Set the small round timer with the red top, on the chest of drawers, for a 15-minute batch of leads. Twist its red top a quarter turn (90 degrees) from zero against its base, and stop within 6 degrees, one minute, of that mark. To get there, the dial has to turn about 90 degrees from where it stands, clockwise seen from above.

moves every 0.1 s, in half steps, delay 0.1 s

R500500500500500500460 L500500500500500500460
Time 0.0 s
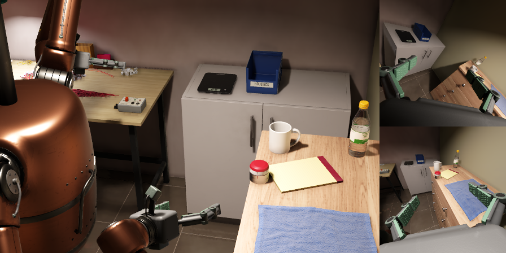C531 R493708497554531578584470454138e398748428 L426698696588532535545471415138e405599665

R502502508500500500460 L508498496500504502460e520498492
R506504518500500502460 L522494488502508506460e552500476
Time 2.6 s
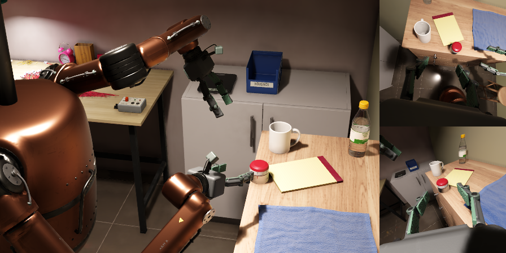C531 R525732566559533574580493440085e432757466 L520708623547586480463498407085e451641560

R536538562502504506500 L576568422506512508500
R536540560504504506500 L572574424504510506500e510554484
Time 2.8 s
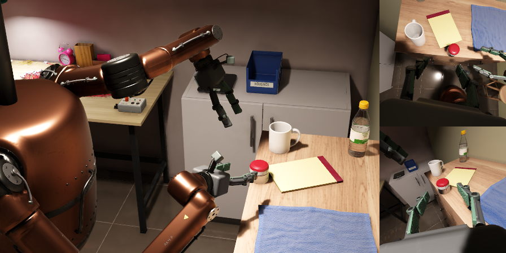C531 R528735571559534574579495439085e434757471 L527714616543588480459499409085e452646557

R534538554504504506500 L564574434504508506500e510548488
R530534546504504504500 L552566446504506504500e510544492
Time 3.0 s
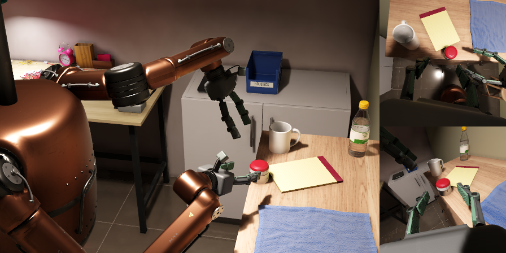C531 R532739577559534573578498438085e435757476 L534720609540589480456499410085e453651555

R520524534 L536550460e508536494
R512516522500502502500 L522536474502504500500e504522496
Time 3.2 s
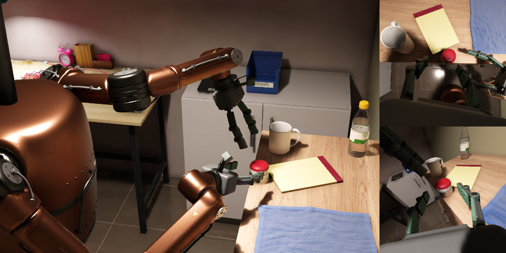C531 R535742581559534573578499437085e436758480 L538726604538590480455500411085e454655555

R506508512 L512518486
hold
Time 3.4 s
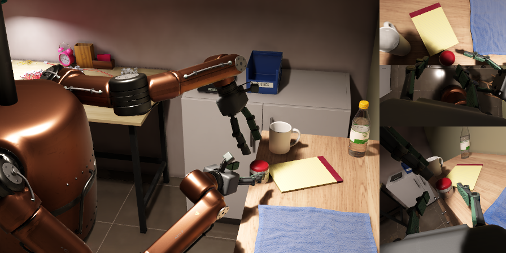C531 R536743582559534573578500437085e437758482 L540729602538590480454500411085e454658554

R500502502
hold
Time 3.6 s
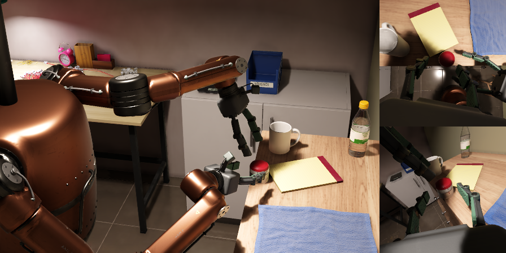C531 R536743583559535573577500437085e437758483 L541730602538590480454500411085e454658554

hold
hold
hold
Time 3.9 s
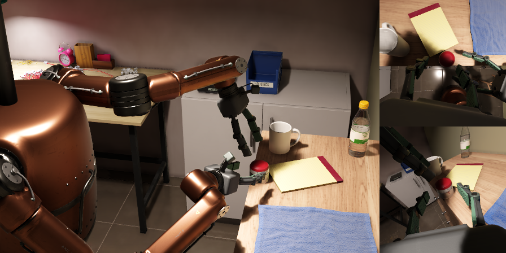C531 R536743583559535573577500437085e437758483 L541730602538590480454500411085e454658554

hold
L498498502
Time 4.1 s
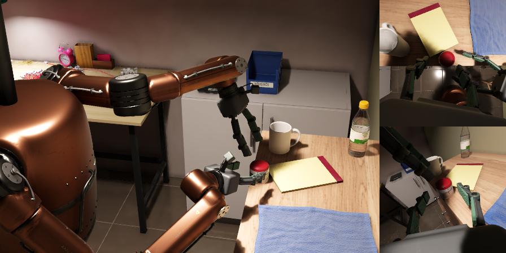C531 R536743583559535573577500437085e437758483 L541730602538590480454500411085e454658554

hold
hold
hold
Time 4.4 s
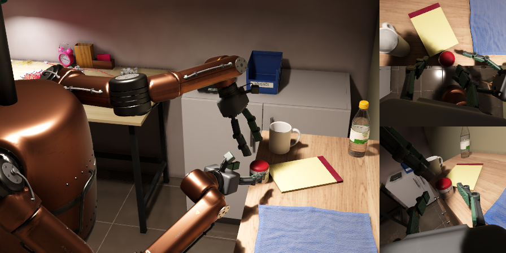C531 R536743583559535573577500437085e437758483 L541730602538590480454500411085e454658554

R506510508502504500500 L502506496
R516520518502506500500 L504514490
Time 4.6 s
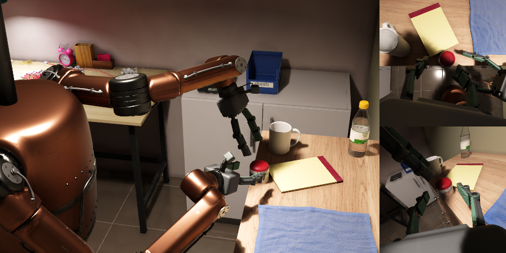C531 R536743583560535573577500437085e437758483 L541730602538590480454500411085e454658554

R524534530500508500500 L508526482
R530542534500508500500e498506544 L510534478
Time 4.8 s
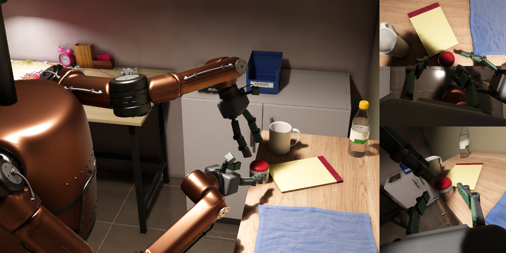C531 R537745585561534572576500435085e437758484 L541731601538590480454500411085e454659554

R530540534500510500500 L514540476
R526536528500510500500 L514540476
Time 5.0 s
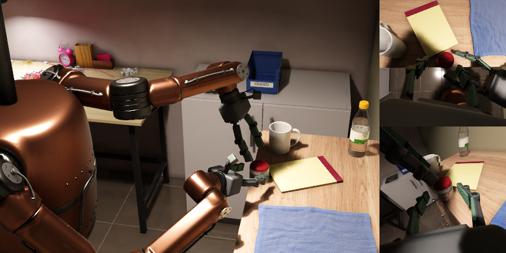C531 R540749588563534570575500433085e437759487 L542734599538590480454500411085e454661553

R518526522 L512536480
R512518516500504500465 L510532486
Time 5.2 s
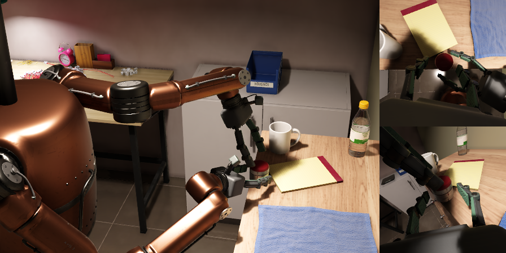C531 R543752590565534568572500431085e437759491 L543738597538590480454500411085e455663553

R508510508 L508524490
R504504504500502500500 L506518492500500500465
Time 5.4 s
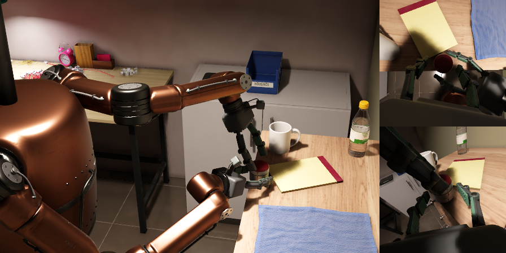C531 R544754592565534568572500430081e437759493 L544741596538590480454500411085e455665553

L504512494
hold
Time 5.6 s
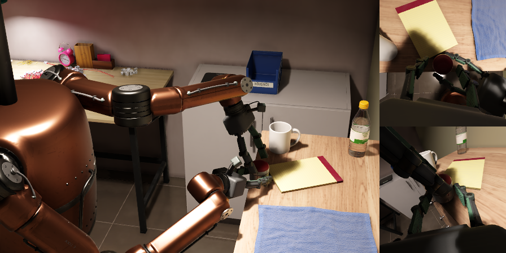C531 R544754592566534567572500430066e437759494 L545742595538590480454500411083e455666553

L500504498
L500500500
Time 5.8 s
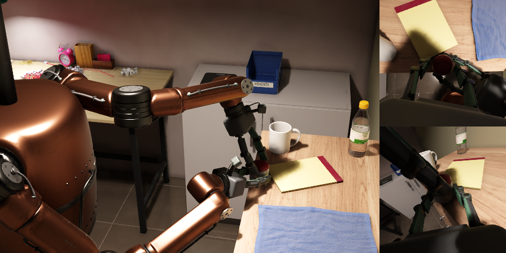C531 R544754592566534567571500430060e437759494 L545743595538590480454500411068e455666552

hold
hold
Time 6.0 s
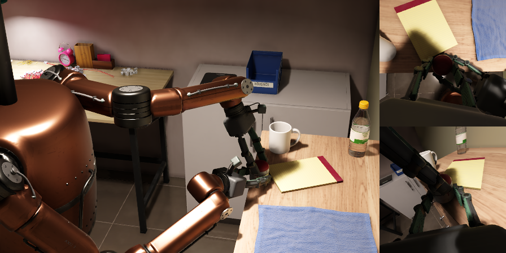C531 R544754592566534567571500430060e437759494 L545743595538590480454500411061e455666552

hold
hold
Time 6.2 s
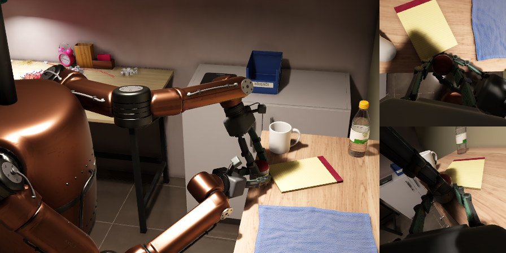C531 R544754592566534567571500430060e437759494 L545743595538590480454500411060e455666552

L500500502500506500500
L500500502500514500500
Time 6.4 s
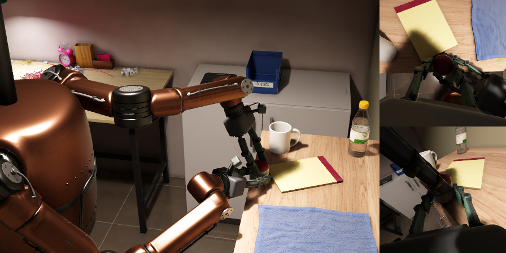C531 R544754592566534567571500430060e437759494 L545743595538590480453500411060e455666553

L500500502500524500500
L500500502500534500500
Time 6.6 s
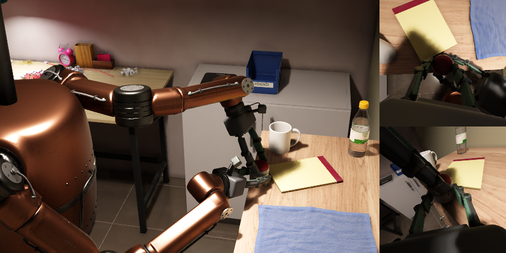C531 R544754592566534567571500430060e437759494 L545743595537590478449500414060e456666553

L500500502500540500500
L500500502500544500500e530486538
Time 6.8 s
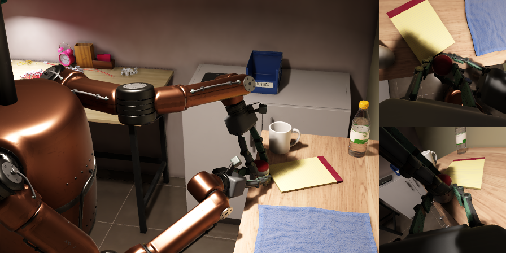C531 R544754592566534567571500430060e437759494 L545743595534590475440500420060e458666555

L500500502500544500500
L500500502500546500500
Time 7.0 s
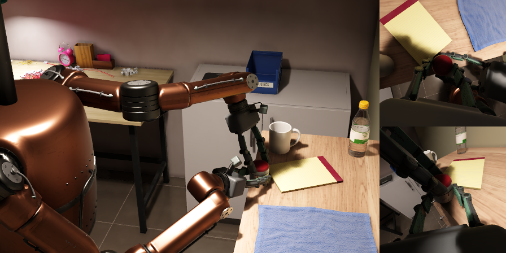C531 R544754592566535567571500430060e437759494 L545743595531590470430500428060e460665558

L500500502500546500500
L502500500500546500500
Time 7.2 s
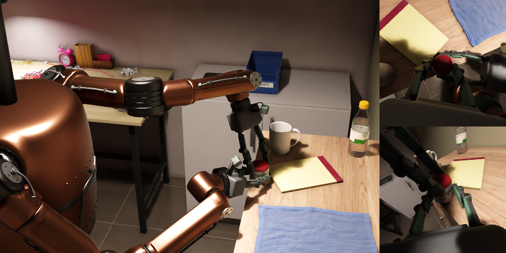C531 R544754592566535567571500430060e437759494 L545743595526590466421500439060e463664562

L502500500500546500500
L502500500500546500500e526516534
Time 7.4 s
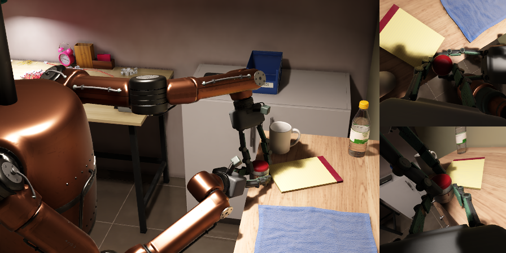C531 R544754592566535567571500430060e437759494 L546743595521590463413500451060e465664565

L500500500500546500500e524526530
L500500500500544500500
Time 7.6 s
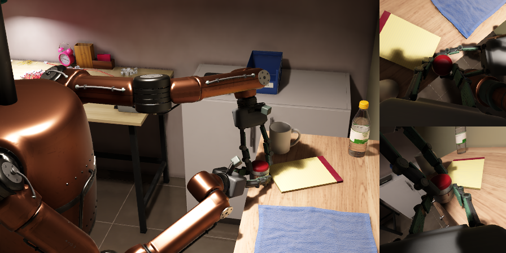C531 R544754592566535567571500430060e437759494 L546743595516590460407500464060e468665568

L500500500500544500500
L500500500500546500500
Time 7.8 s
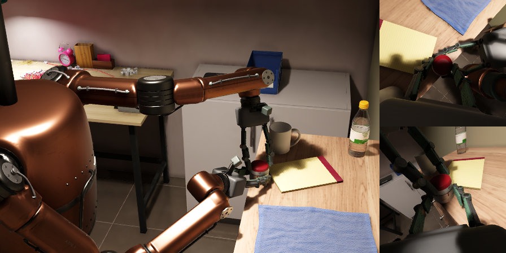C531 R544754592566535567571500430060e437759494 L546743595510590459403500477060e470668571

L500500500500546500500
L500500500498546500500
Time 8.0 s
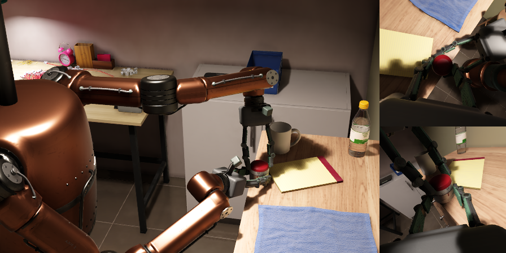C531 R544754592566535567571500430060e437759494 L546743595504591458400500491060e472669574

L500500500498544500500
L500500500500544500500
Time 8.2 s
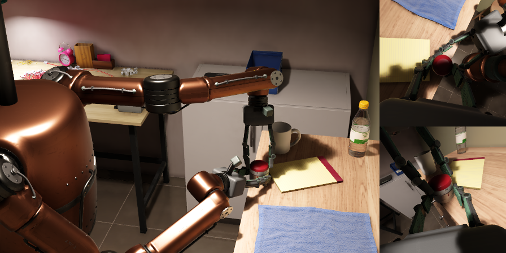C531 R544754592566535567571500430060e437759494 L546743595498590457400500505060e474670577

L500500500500546500500
L500500500500546500500
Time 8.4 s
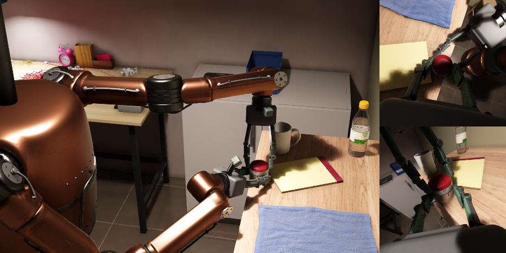C531 R544754592566535567571500430060e437759494 L546743595492591458402500518060e475671580

L500500500498540500500
L500500500498534500500
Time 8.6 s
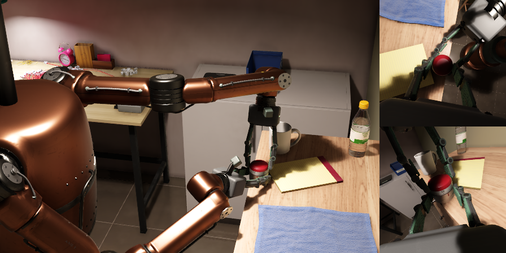C531 R544754592566535567571500430060e437759494 L546743595487591460405500532060e477673584

L500500500500528500500
L500500500500522500500
